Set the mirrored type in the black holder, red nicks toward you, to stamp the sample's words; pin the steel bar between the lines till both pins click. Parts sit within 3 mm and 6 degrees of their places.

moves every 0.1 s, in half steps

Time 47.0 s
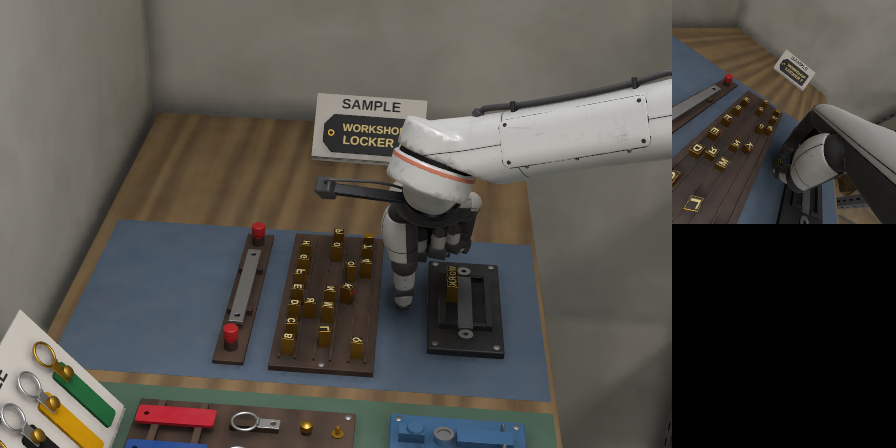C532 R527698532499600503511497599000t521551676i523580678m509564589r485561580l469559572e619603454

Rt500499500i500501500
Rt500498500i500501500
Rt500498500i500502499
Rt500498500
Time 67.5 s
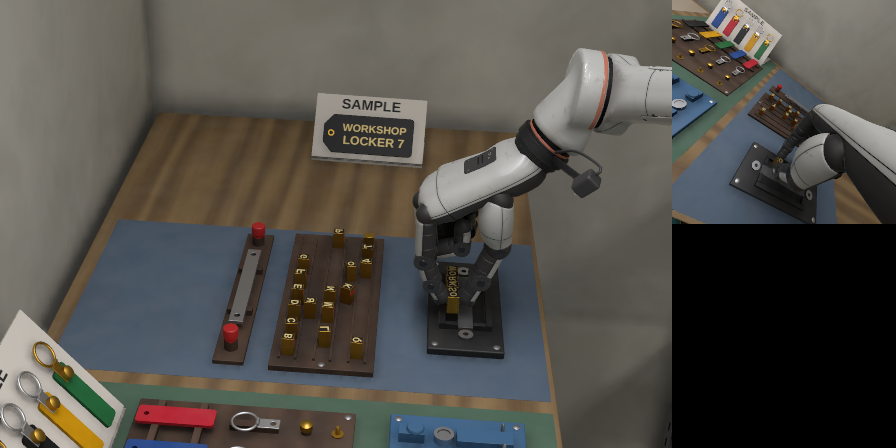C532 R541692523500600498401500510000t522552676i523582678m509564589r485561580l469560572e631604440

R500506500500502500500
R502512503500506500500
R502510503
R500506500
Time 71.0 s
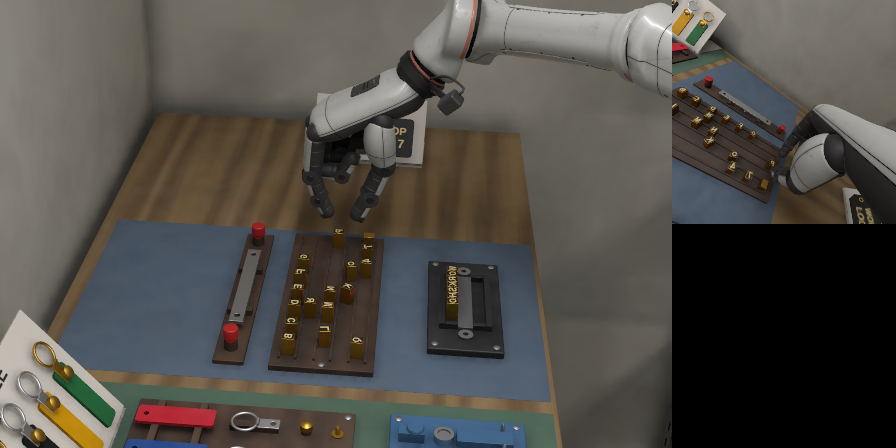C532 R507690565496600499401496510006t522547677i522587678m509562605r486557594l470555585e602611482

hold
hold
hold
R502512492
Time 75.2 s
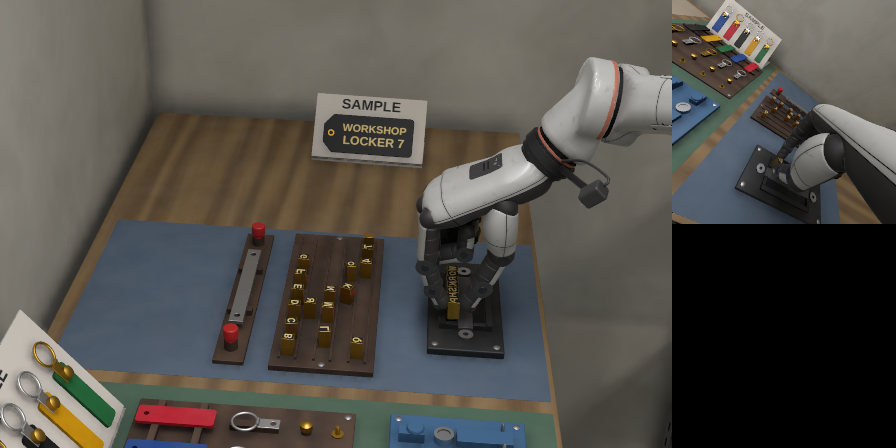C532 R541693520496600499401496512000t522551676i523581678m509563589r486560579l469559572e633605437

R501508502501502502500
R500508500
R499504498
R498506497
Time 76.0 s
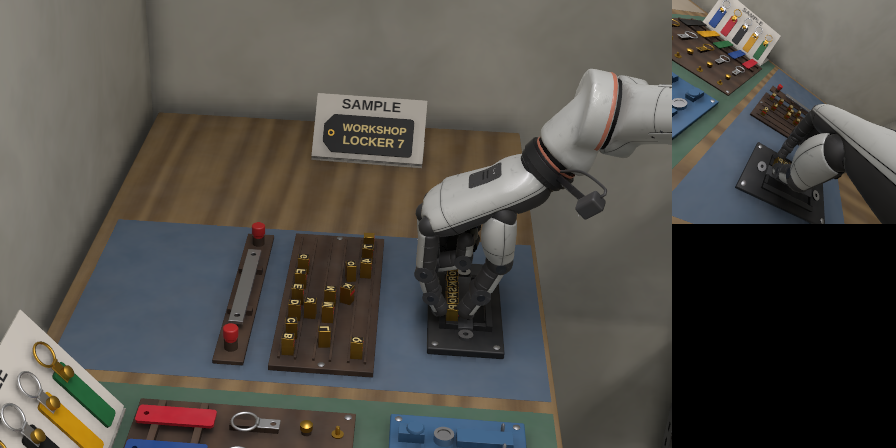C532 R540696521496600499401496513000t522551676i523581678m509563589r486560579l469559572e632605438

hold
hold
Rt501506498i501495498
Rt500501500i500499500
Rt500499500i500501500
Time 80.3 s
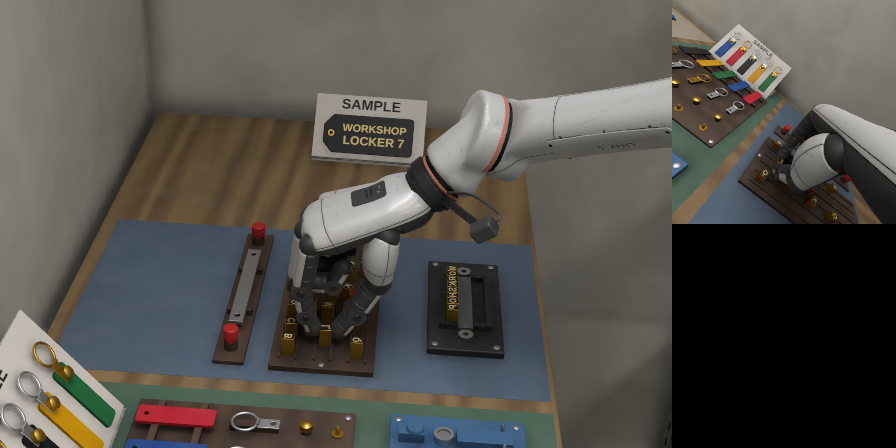C532 R503695509483599498402483496000t521551676i523581678m509562599r486557588l470557579e621603453

R511452503m500500496r500501496l501501497
R537452521502504499500m500500496r500501496l500501497
R564466540502506499500m500500496r499501496l500501497
R581482551500508500500
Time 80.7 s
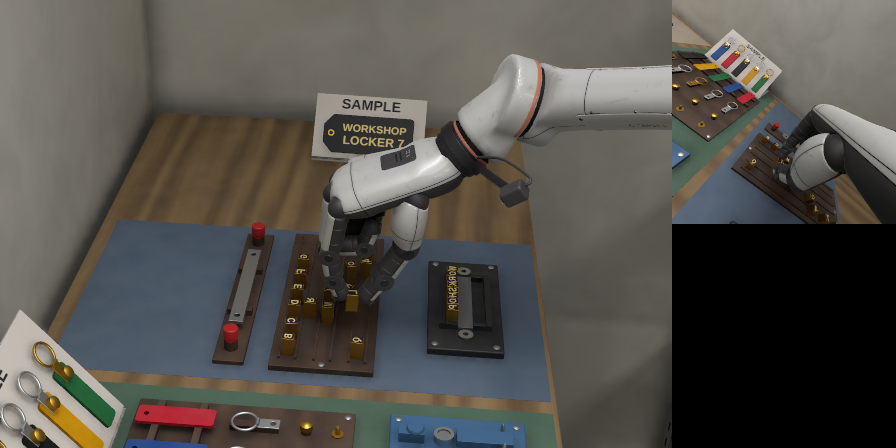C532 R513686515482598500402482499000t521551676i523581678m509562594r486558583l470558575e626603449

R589496556499508498500m500500496r499501497l500501497
R590502557498508497500
R589502556500508496500m500501497r500502498l500501498
R589502556500508496500
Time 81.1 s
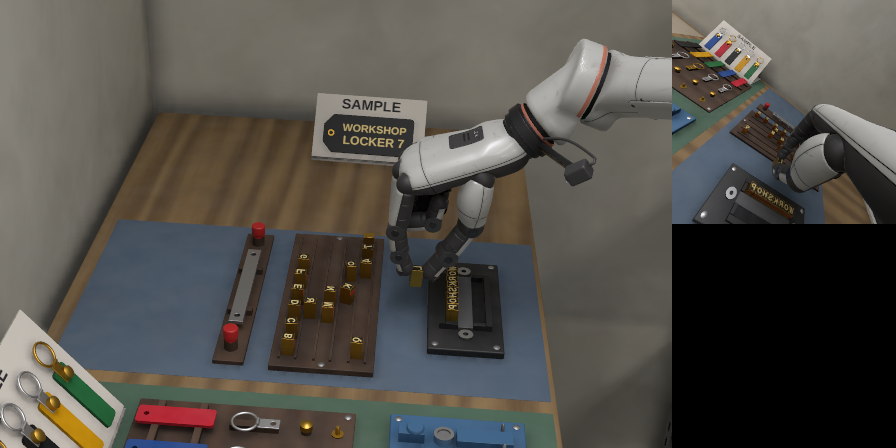C532 R532686528482598500402482505000t521551676i523581678m509563590r486560580l469559573e628604444

R590502557500508496500
R586508555500506496500m500501499r500502499
R578516548501506497500
R549528530
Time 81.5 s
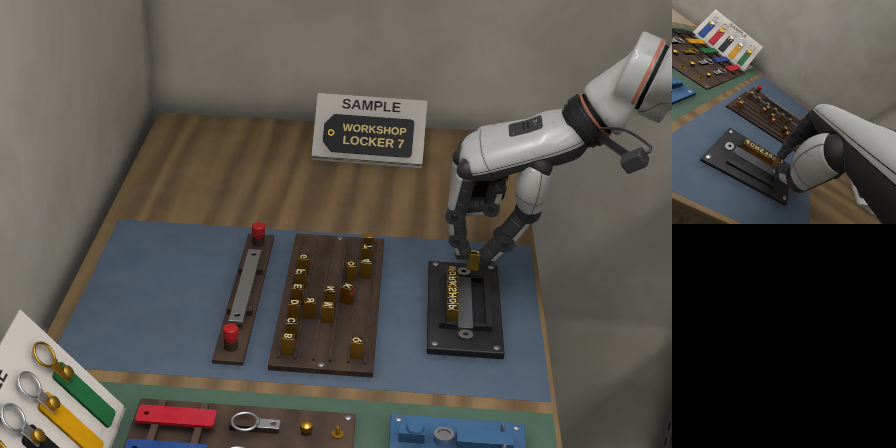C532 R548687538482598500402483510000t521551676i523581678m509564589r486561580l469560572e625604444

R519538510
R503528501
hold
R501500497501500497500
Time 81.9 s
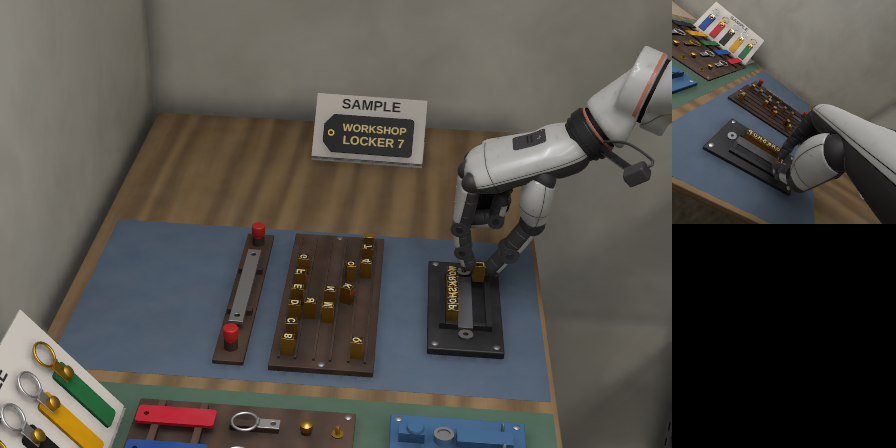C532 R550693540484599500402484510000t521551676i523581678m509564589r486561580l469560572e624603446

hold
hold
R502506499500504500500
R500510500500508500500
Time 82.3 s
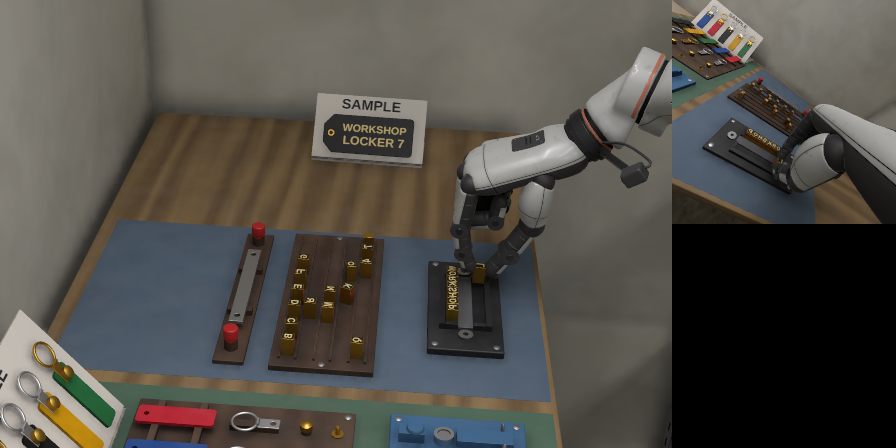C532 R550693540484599500402484511000t521551676i523581678m509564589r486561580l469560572e625603446

R500510500
R503504501
R503506501t503513496
R500508500
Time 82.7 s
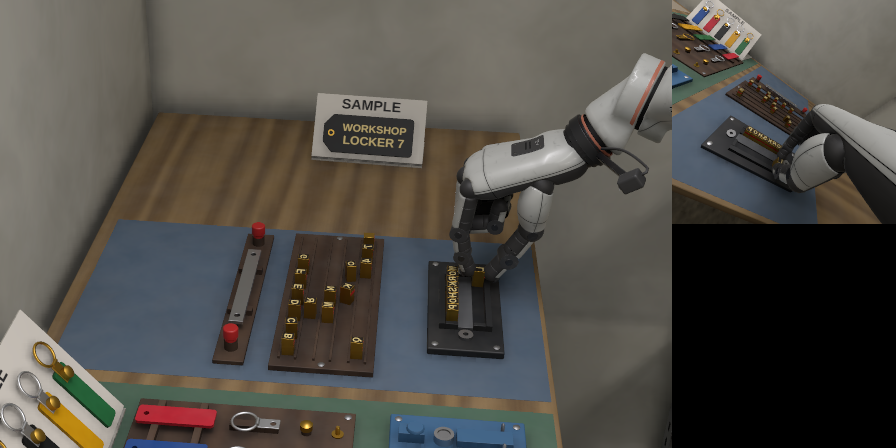C532 R550695541484599501402484513000t522551676i523581678m509564589r486561580l469560572e624603446

R500506500
R501502502
Rt501512497
hold
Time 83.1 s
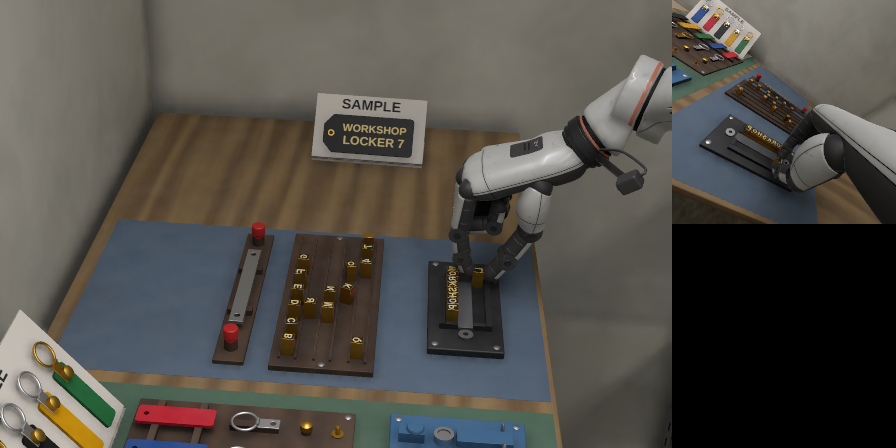C532 R550696541484599501402484513000t522551676i523581678m509564589r486561580l469560572e624603447

hold
Rt501506498i501494498
Rt500500499i500499500
Rt500499500i500501500
Rt500498500i500502500
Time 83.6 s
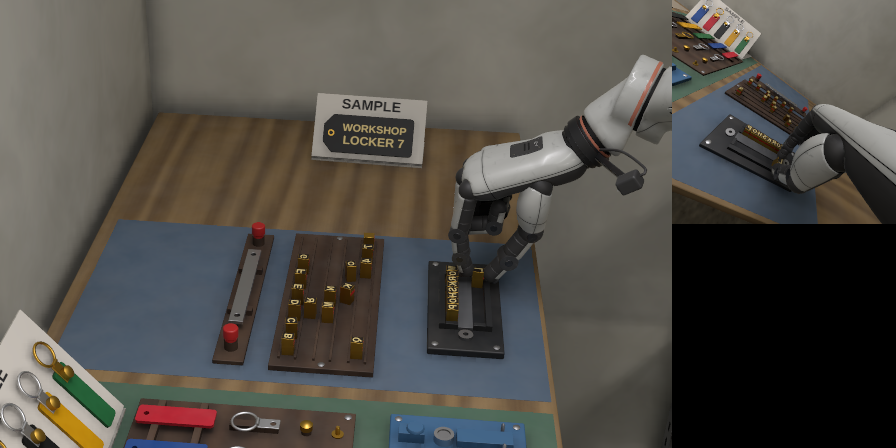C532 R550696541484599501402485513002t522550676i523582678m509564589r486561580l469560572e624603447

Rt500498500i500502500
Rt500498500
Rt500498500i499502500
hold
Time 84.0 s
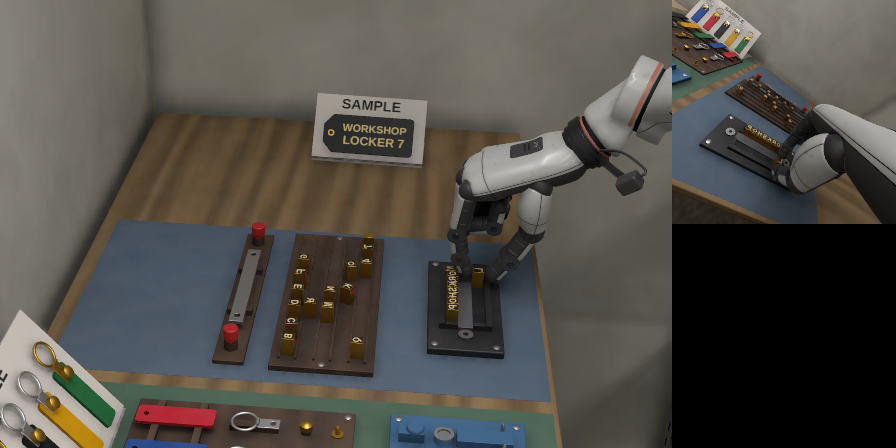C532 R550696541485599501402485513004t522548676i523584678m509564589r486561580l469560572e624603447

R501488497
R501466497
R490454499499510498500i500502500
R471460498498530497500m500498506r500497504l501497503
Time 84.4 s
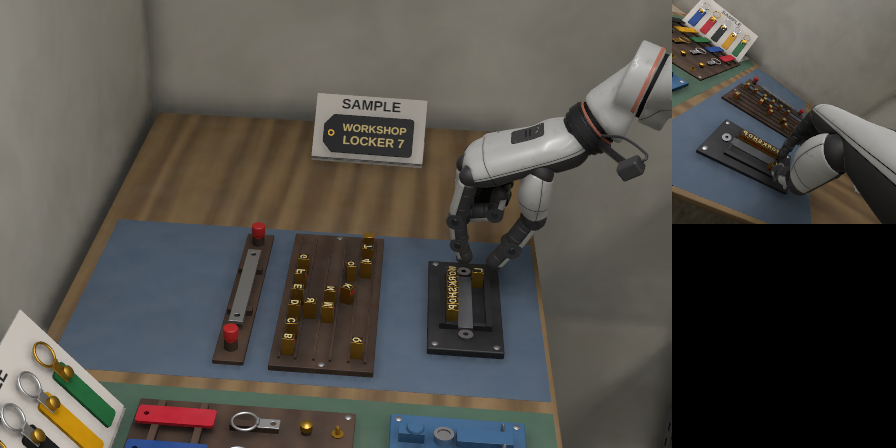C532 R550690541485599501402485516006t522547676i522585678m509564589r486561580l469560572e625603445

R457474497500542496500m500499506r500498504l500498504
R457486497501542497500m500499511r500497509l501497508
R460494498502540499500r500500506l500499505
R464498497502538499500t499499501m499501505r500499504
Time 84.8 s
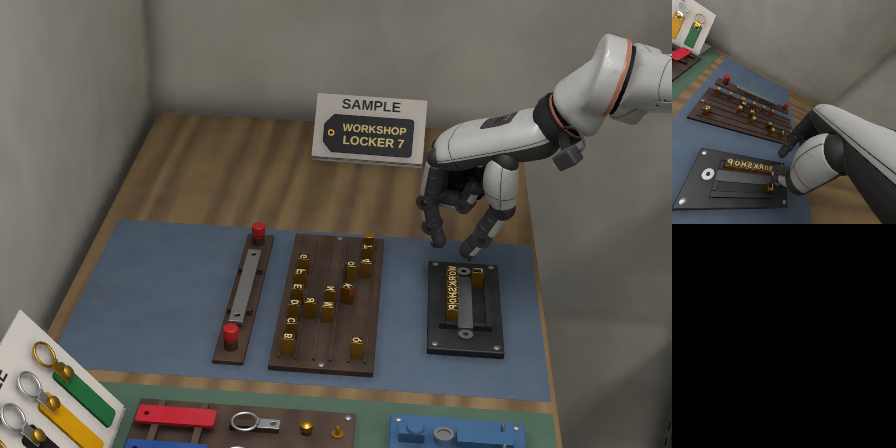C532 R541687542489599503412489546006t522547676i522587678m509562600r486558588l469556580e629604440

R467500498502534499500m499500503r500500503l500500502
R467500498501530497500m500500503l501500502
R467498498501530497500m500500503r500500503l501500502
R469498497500530500500m500500503r500500503l501500502
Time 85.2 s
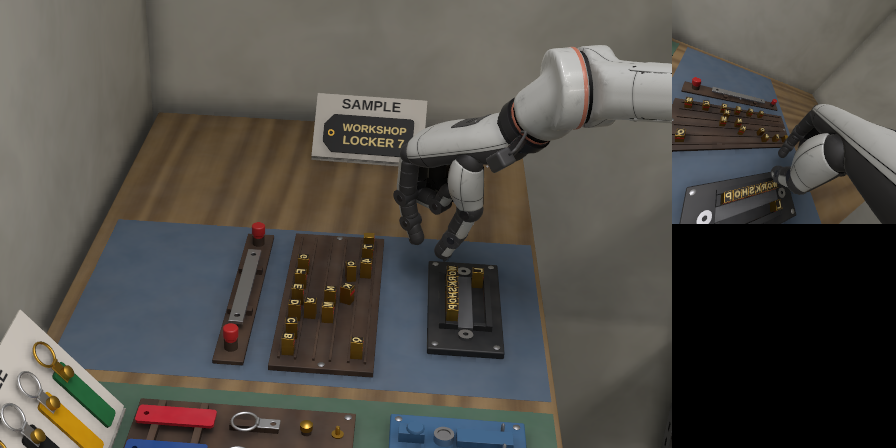C532 R534687542493600505426492566007t521546677i522587678m509562604r486558591l470556582e631604442

R469500497500530500500r500499502l500500502
R469500497499530498500r500499502
R467500498499532498500l500499501
R462500498499536498500
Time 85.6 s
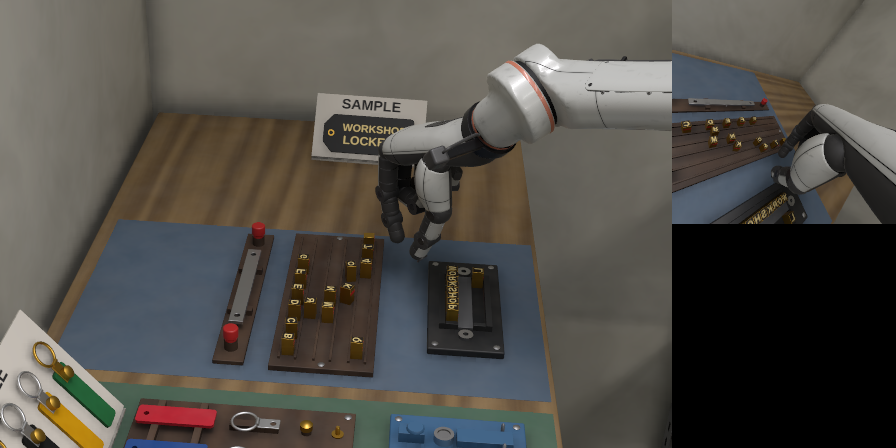C532 R527687543495600505443493582007t521546677i522587678m509562606r486557594l469556584e629604446

R458500499496540497500
R453500501496546497500
R451502502496550497500
R457510501498542497500
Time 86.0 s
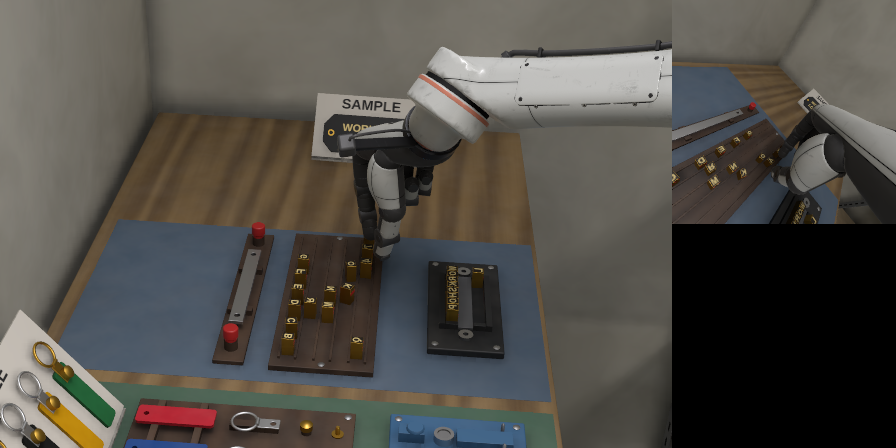C532 R517687544498600503474496597007t521546677i522587678m509562606r486557594l469555584e618603455

R472522500499528498500
R487522498500514500500
R496510497500504500500
hold
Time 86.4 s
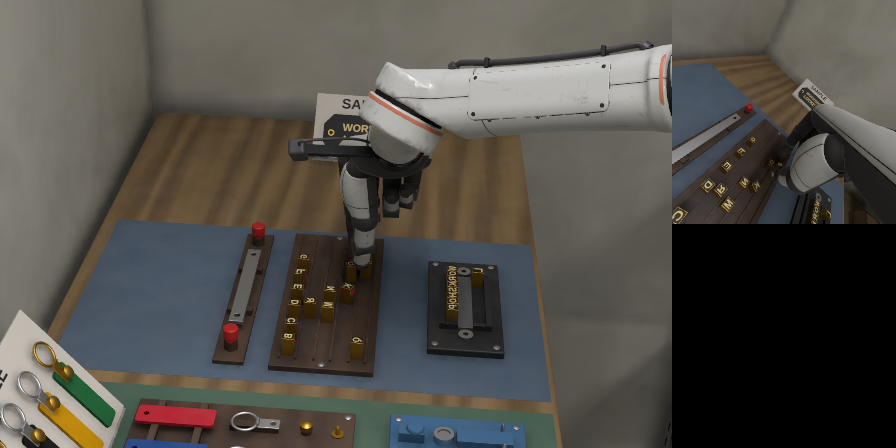C532 R513690544500600503488497599007t521546677i522587678m509562606r486557594l469555584e611604459

hold
R501502497
R496512497501504502500
R492524498501506502500
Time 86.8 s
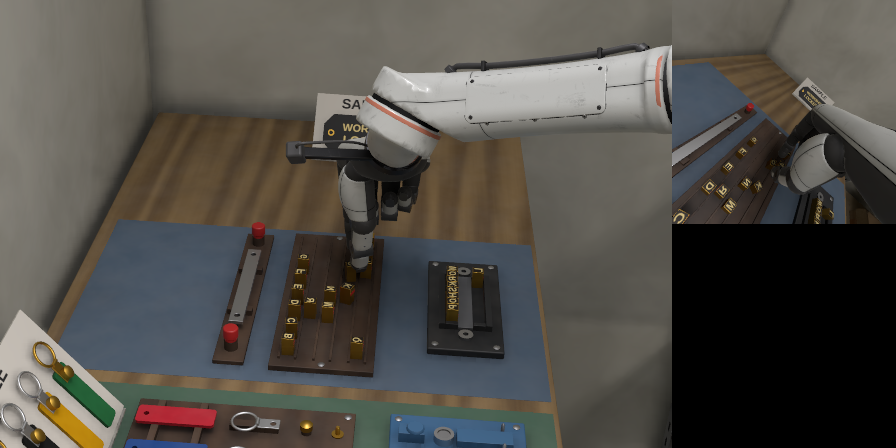C532 R512691544499600503489497599007t521546677i522587678m509562606r486557594l469555584e610604459

R492524498501504502500
R496516497
R499510498
R501508497t500504499i500498500
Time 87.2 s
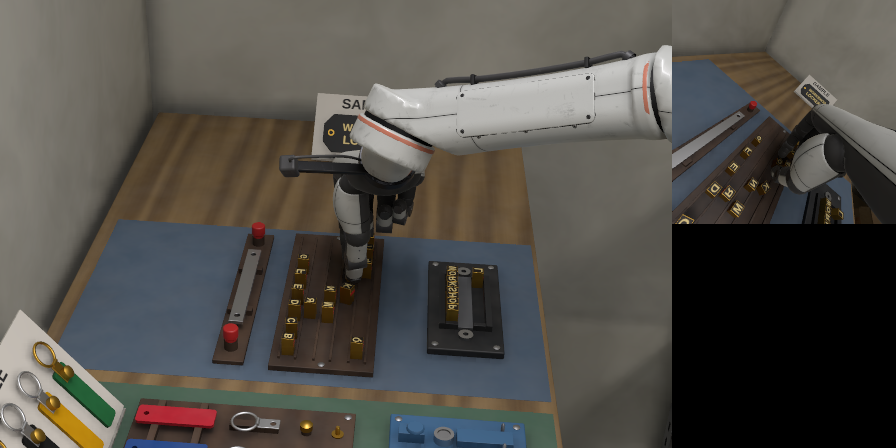C532 R511696544499600504491496600007t521546677i522586678m509562606r486557594l469555584e608605460

Rt500506499i500496500
R501500497t500506500i500495500
Ri500495500
Rt500501499i500498499
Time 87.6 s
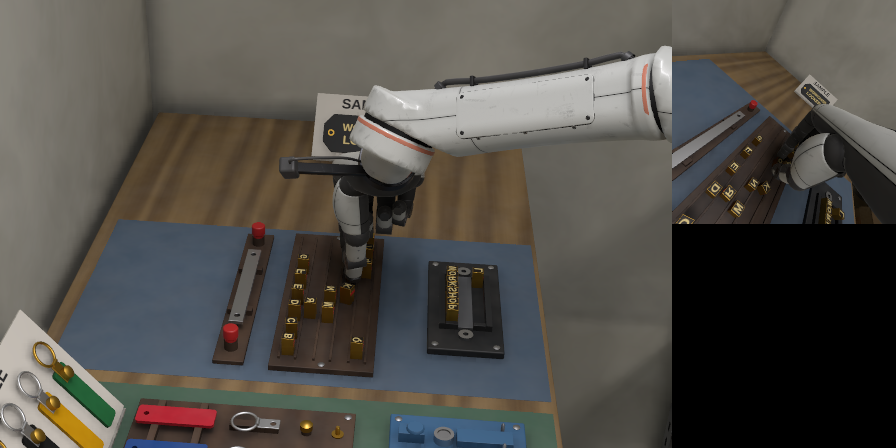C532 R511696544499600504491496600001t521550677i522583679m509562606r486557594l469555584e608605460

Rt501506498i501494498m500500497r499501497l501501498
Rt502510496i502490496m500499495r500500496l501501496
Rt502512496i502489496r500500496
R501496497t501512496i502489496m500500495r500500496l501501496
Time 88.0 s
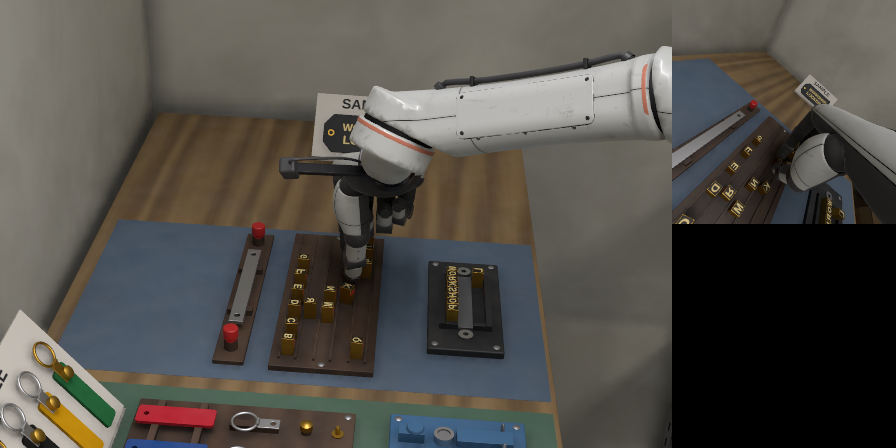C532 R511696544499600504491496600000t522551676i523581678m509562601r486557590l470556581e608605460

R501478497m500500495r500500496l501501497
R503460498500504500500r500500496l501501497
R510454497500520500500m500500496r500501496l500501497
R516462496500540500500i501489497m500500496r500501496l500501497
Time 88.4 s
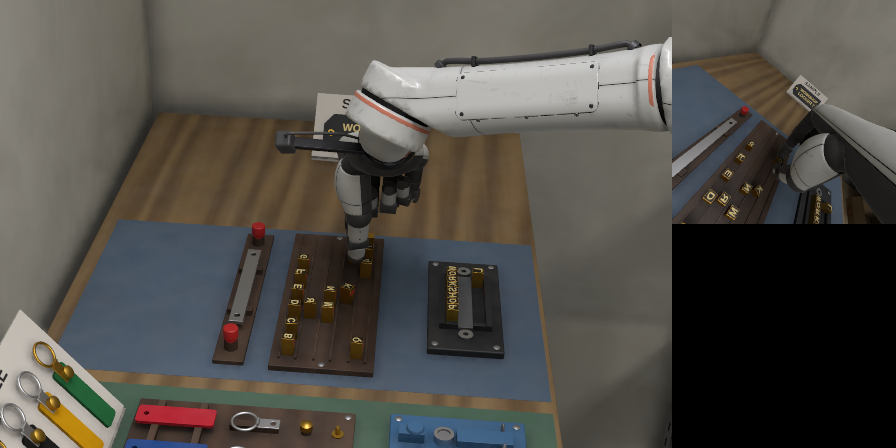C532 R512689544499600504498496600000t521552676i523581678m509562596r486557586l470557577e609605460

R521478497499556498500
R524494498497564499500m500500496r499501496l500501497
R526502497497568499500
R528502496498570497500m500501497r499502498
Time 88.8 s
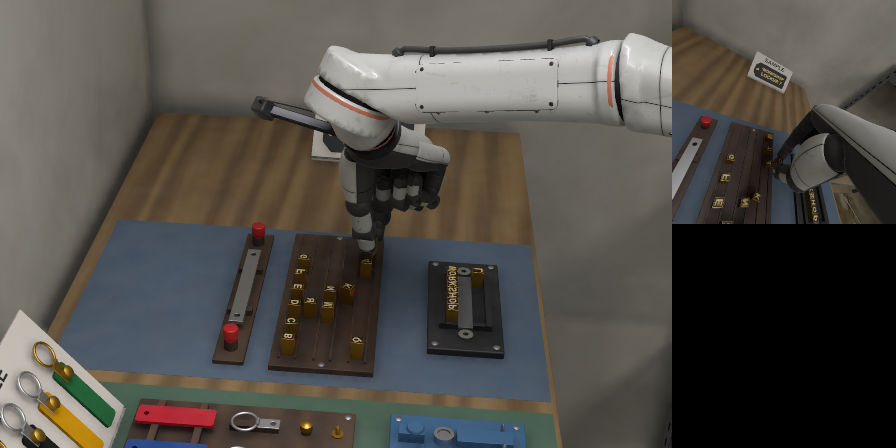C532 R517686544499600503543498590000t521552676i523582678m509562591r486558581l469559573e600607463

R526502497498568497500
R527502499496568497500m500501498r500502499
R529502498496568497500
R529504498496570497500
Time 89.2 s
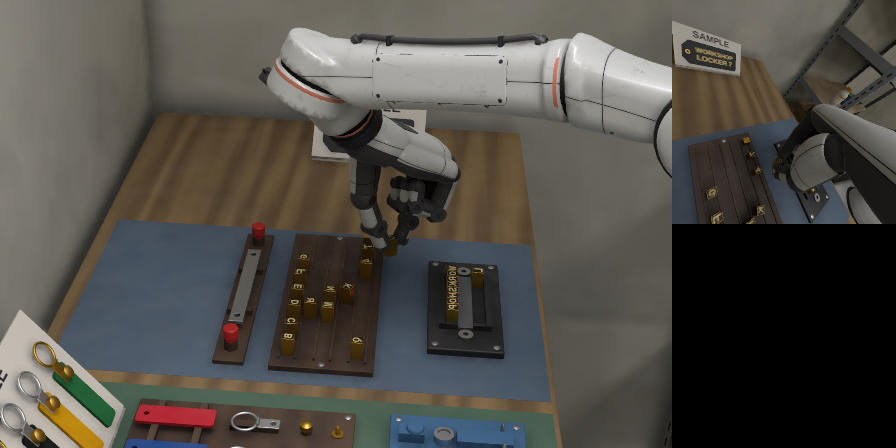C532 R523686543501600501586499552000t521552676i523582678m509564589r486560580l469559573e590611470

R527510499499566498500
R525520500499560498500
R517538497497540499500
R508554498497520499500
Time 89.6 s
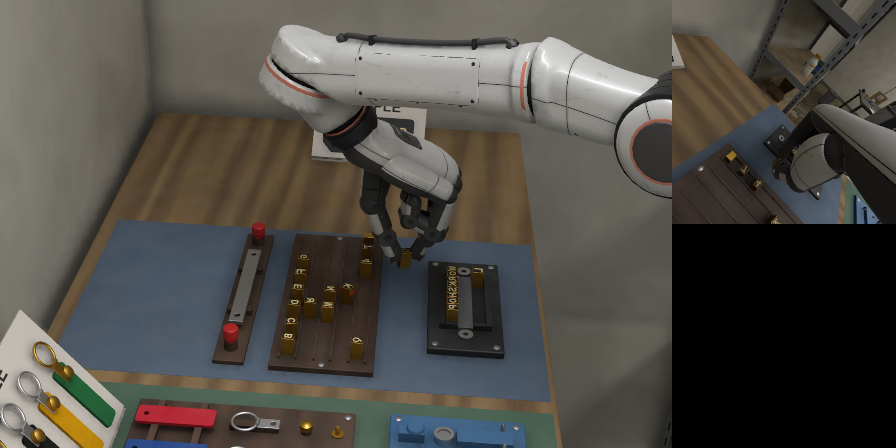C532 R527692543501600500599499517000t521552676i523582678m509564589r486560580l469559573e583616476

R503548498
R503532498
R503514496
hold
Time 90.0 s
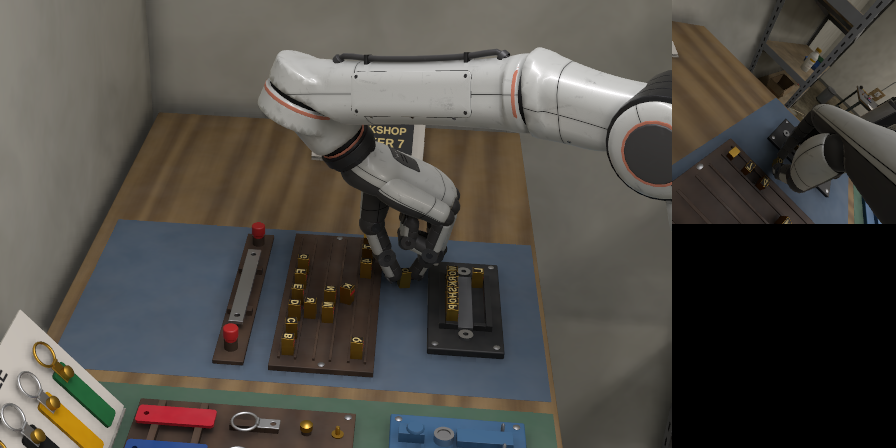C532 R528698543502600500599498516000t521552676i523581678m509564589r486560580l469559573e582617478

hold
Rt501509498i501492498
Rt500503499i500497499
Rt500499500i500501500
Rt500499500i500501500
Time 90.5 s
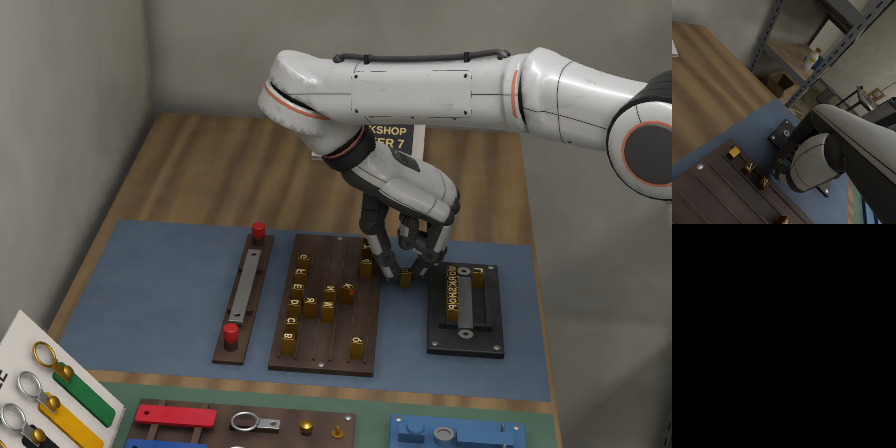C532 R528698543502600500599498516001t521551676i522582678m509564589r486560580l469559573e582617478

Rt500499500i500502500
Rt500498500i499502500
hold
Ri500501500
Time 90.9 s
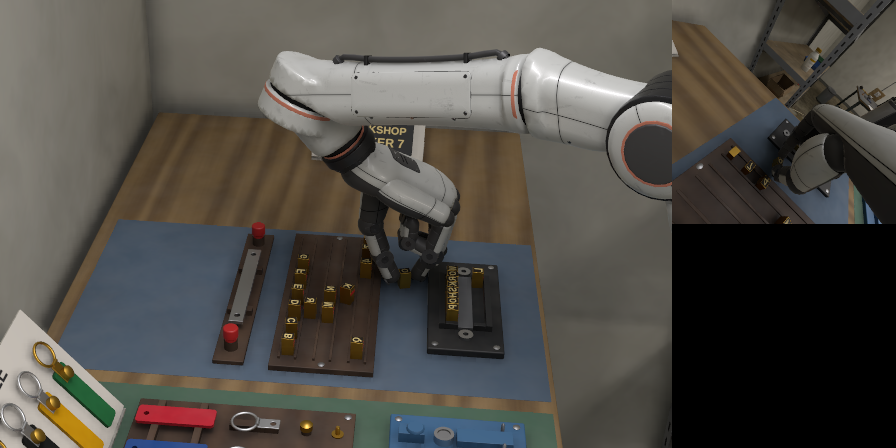C532 R528698543502600500599498516004t521548676i522584678m509564589r486560580l469559573e582617478

R502496499i500502500m500500503r500499502l500499502
R502474499500498500500m500499507
R501454497502490499500m500499505r500498508l501497507
R501458497502464499500m499499509r500499506l500499505
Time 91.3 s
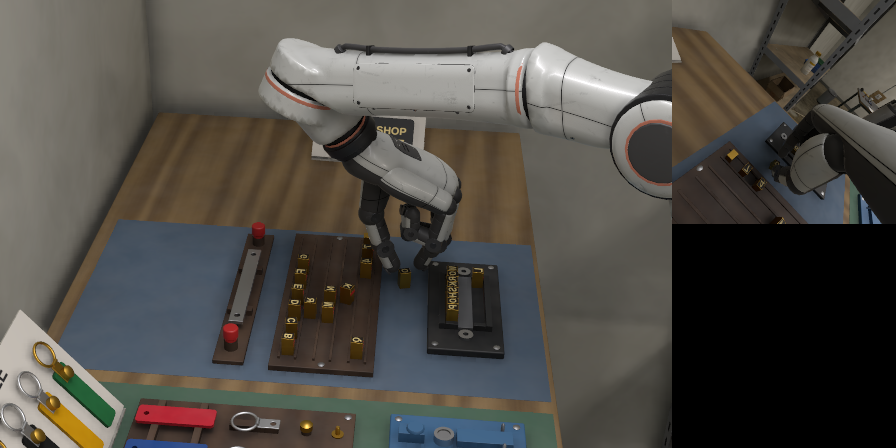C532 R528693543502600500598498519005t521548676i522586678m509563595r486559584l469557576e583616477

R499476498503438496500t501499501m499501506r500499504l500499503
R501488497503426496500m500501506r500500503l500500502
R501496497505422497500t500499500m500500503l501500502
R501498497505420497500m500500503r500500503l501500502
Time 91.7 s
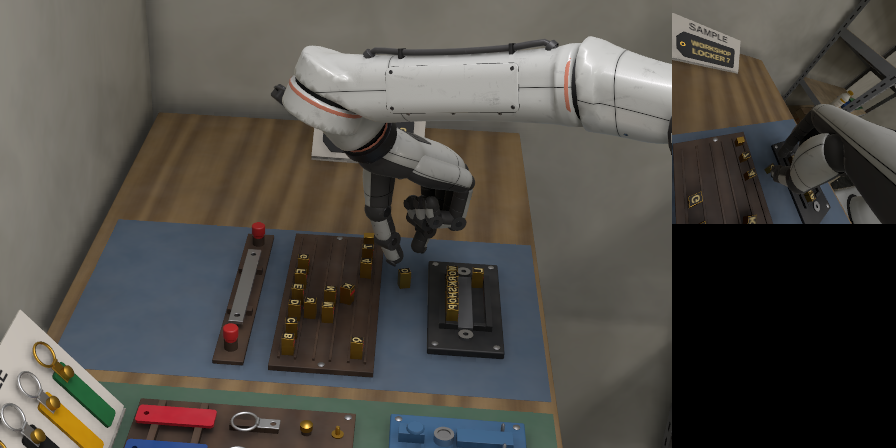C532 R528690544504600502575496565006t522547677i522586678m509563602r486558589l469556580e594609467

R500498496506420499500m500500503r500500503l501500502
R500498496505422502500m500500502r500500503l500500502
R501500497505422502500m500499502r500499502l500500502
R501498497505422502500r500499502l500500502
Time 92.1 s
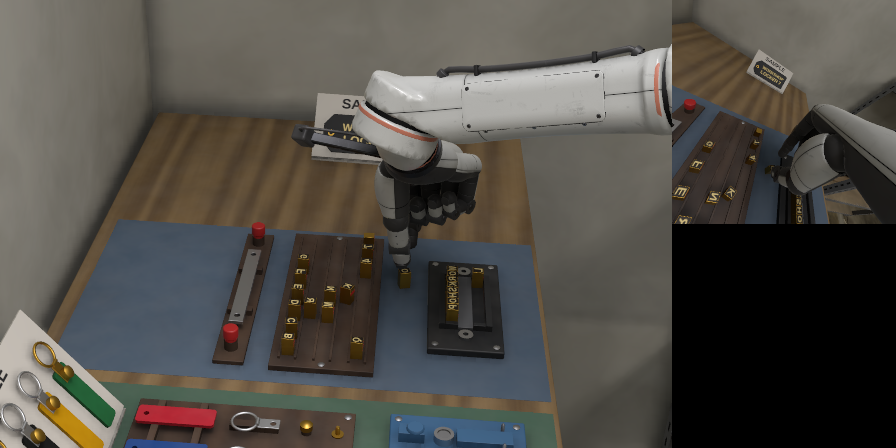C532 R527690544503600507525493597007t521546676i522586678m509562605r486558593l469556583e612604458

R503498496505422502500
R503498498506424503500l501499501
R503500498505430504500
R503498498503442505500
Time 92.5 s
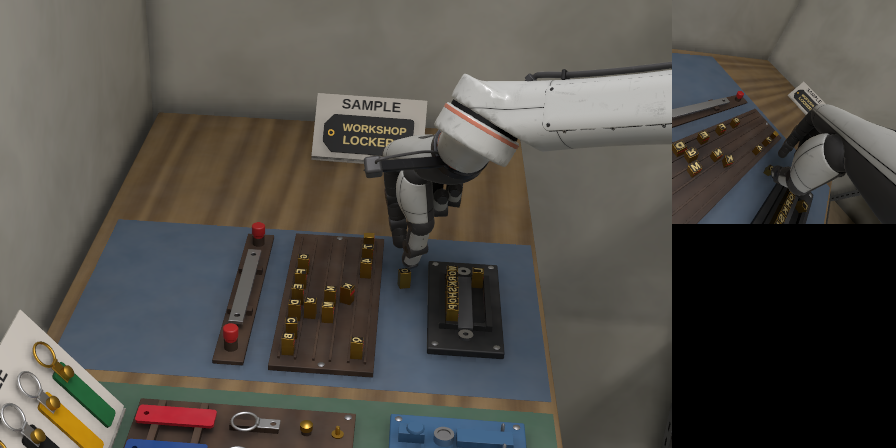C532 R527690544499600509475491596006t521546676i522586678m509562606r486557594l470556584e626603449

R503496498503456505500
R502498499503466505500
R502498499502468503500
R503500501502466503500
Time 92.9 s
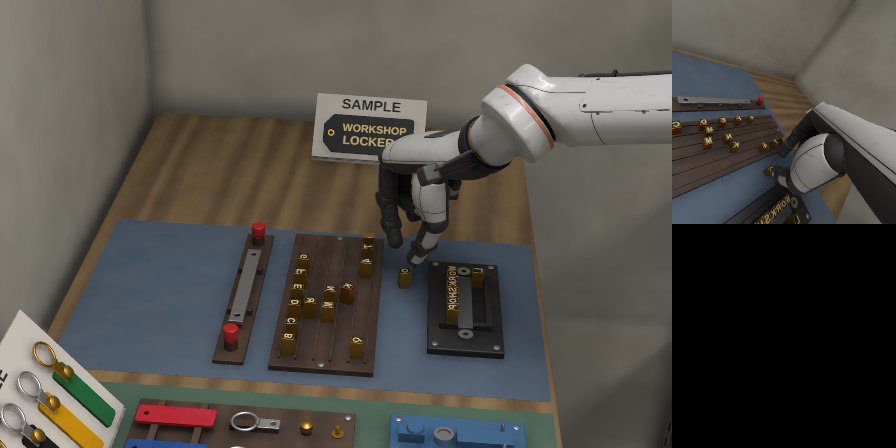C532 R527690544494599509442489581006t521546676i522586678m509562606r486557594l470555585e629604446

R503498501502468503500
R503498501502470503500
R502500499502470503500
R502500499501470502500
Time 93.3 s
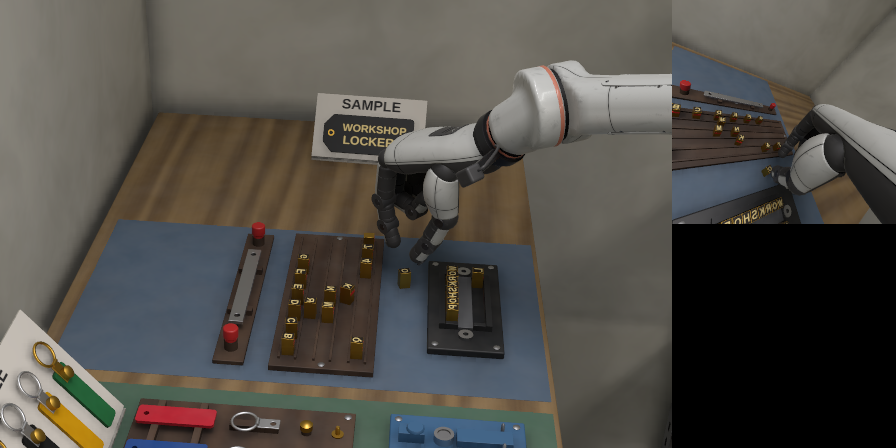C532 R527690545490599509424487564006t521546676i522586678m509562606r486557594l470555585e628604445

R503500501499472503500
R503500501499468503500
R502500499501462502500
R502500499501460502500
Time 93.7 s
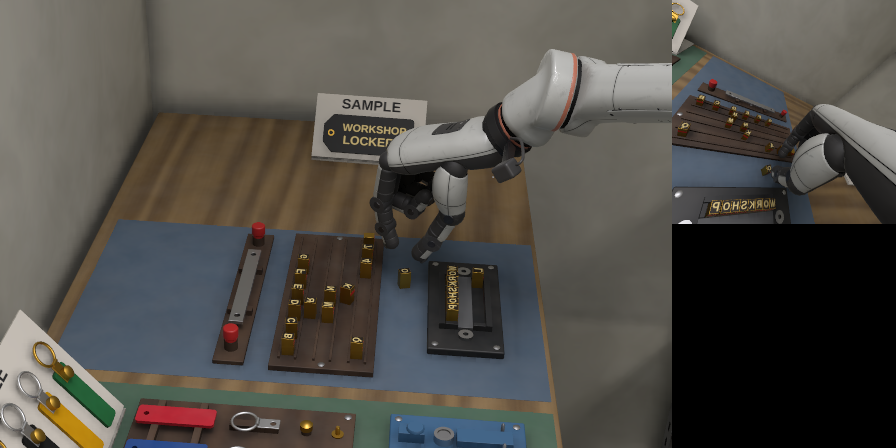C532 R527690545487599506411486543006t521546676i522586678m509562606r486557594l470555585e625603448

R501500502499458503500
R501500502499450503500
R503502501499442503500
R503508501499444503500
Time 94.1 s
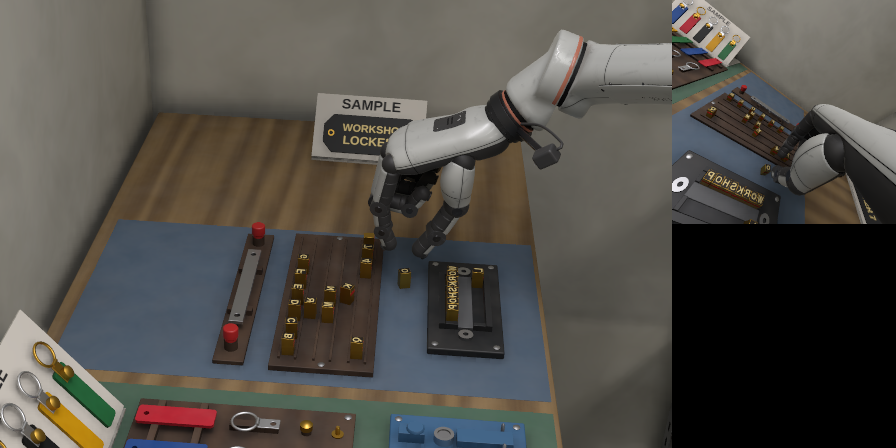C532 R527690545484599502402484513006t521546676i522586678m509562606r486557594l470555585e619603459

R503516501497456502500
R502518499496472500500
R502512499497488499500
hold
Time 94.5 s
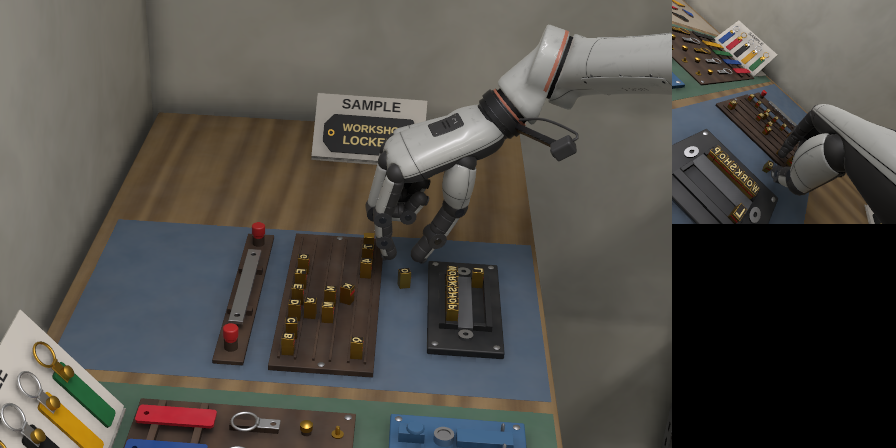C532 R527693546482598496403482485006t521546676i522586678m509562606r486557594l470555585e615605468

hold
R504512491500498500500
R504524486500496500500
R502524487
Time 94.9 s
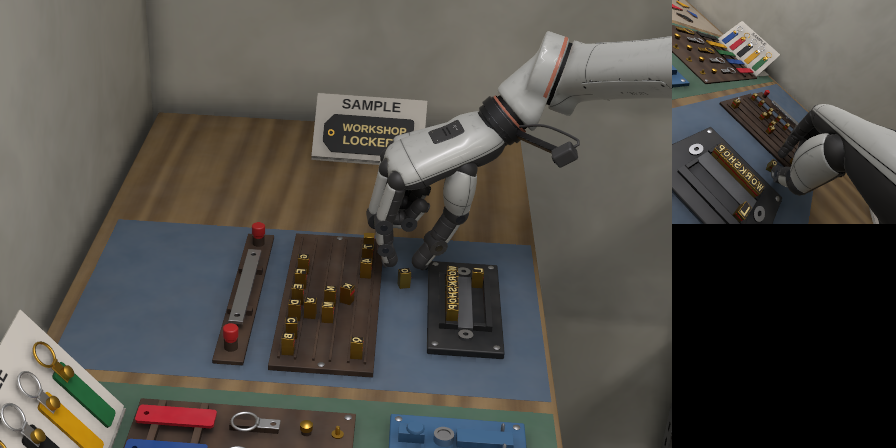C532 R527695544482598496403482483006t521546676i522586678m509562606r486557594l470555585e614605469

R502516492
R503510494
R503506496
hold
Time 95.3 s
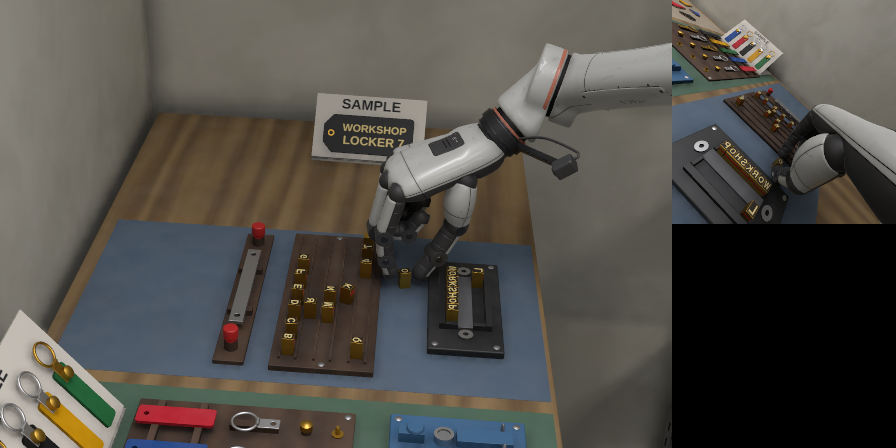C532 R528698543482598496403482483006t521546676i522586678m509562606r486557594l470555585e614605469

hold
Rt500505500i500495500
hold
Ri500494500
Rt500500499i500498500
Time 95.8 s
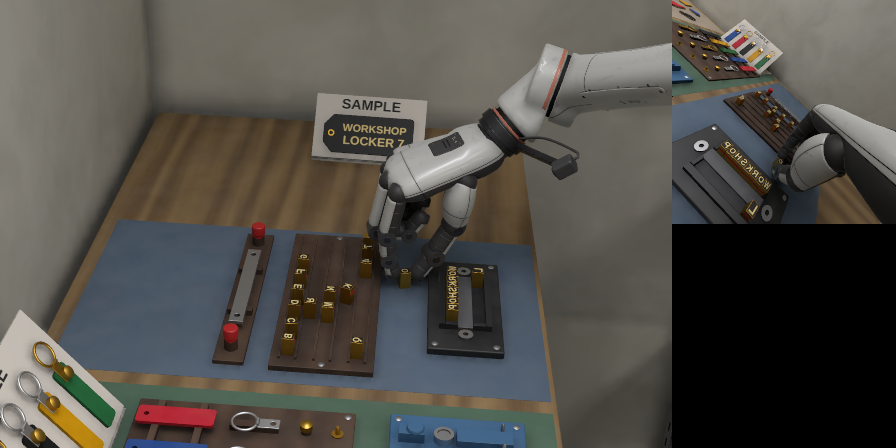C532 R528698544482598496403482483001t521550677i522583679m509562606r486557594l470555585e614605469

Rt500505499i501494498m500500498r500500498l500500499
Rt501510497i502490496m500499495r500500496l501500496
R501500497t501513496i502488495r500500496
Ri502489496m500500495r500500496l501501496
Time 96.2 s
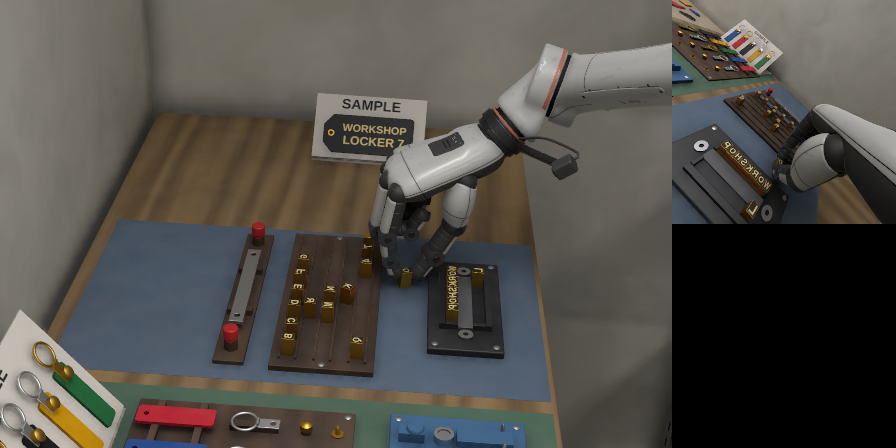C532 R528698544482598496403482483000t521550676i523580678m509561601r486557591l470555581e614605469

R501488497t502513496m500500495r500500496l501501496
R501466497r500500496
R515450494502504499500m500500496r499501496l500501497
R535444485502512499500m500500496r499501496l500501497
